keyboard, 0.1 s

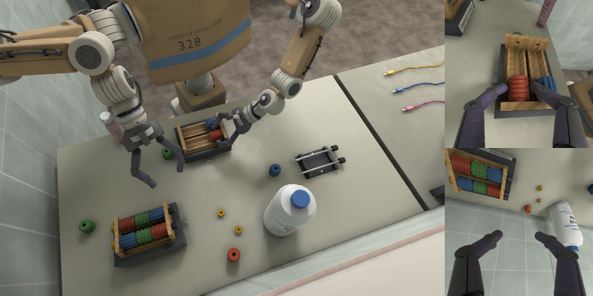R -141 591 220, 35 77 -54, 84 0 54, 56, tips 0 -37 146, 0 36 147. L -21 800 454, -72 69 -8, -29 -20 94, 40, tips 0 29 146, 0 -28 146. Base. Camera 882, 0 90 45, 100 0 0

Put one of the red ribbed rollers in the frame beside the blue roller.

R> d2 r3 s3 i2 e1 L> r5 s1
